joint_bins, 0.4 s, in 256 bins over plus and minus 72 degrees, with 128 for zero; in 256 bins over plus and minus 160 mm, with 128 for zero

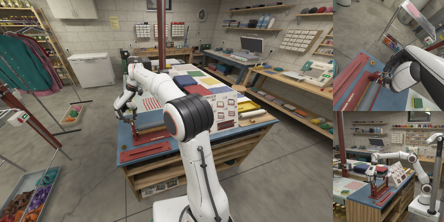R joints -20 23 75 -1 93 -111, 578 284 202, 3 -17 -98, -15 97 -17, 22, tips 22 45 176, 34 87 178, 9 88 177, -14 61 79, -31 59 72. Torso joints 457. Base. Camera 27 144 676, 77 -13 -62, -16 -99 0

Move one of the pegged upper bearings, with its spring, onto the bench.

124 126 125 129 119 158 13 128 128 128 128 128 128 128 128 128 128 128 128 128 128 128 128 128 128 128
